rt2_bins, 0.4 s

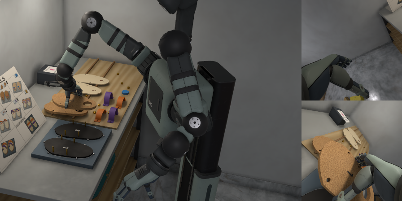R 366 -446 127, -1 1 -100, -54 -84 0, 81, tips 13 -21 98, 18 99 97, 3 98 101, -10 96 99. L 327 416 296, -1 -1 -100, -100 -1 1, 81, tips 13 10 103, 18 -89 104, 3 -90 105, -11 -90 102. Base. Camera 608 1187 1051, -32 -82 -48, -94 32 9

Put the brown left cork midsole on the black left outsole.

0 151 211 135 128 128 128 0 128 128 128 128 128 128 128 128 128 128 128 128 128 128 128 128 128 128 0 128 128 128 128 128 128 128 128 128 128 128 128 128 128 128
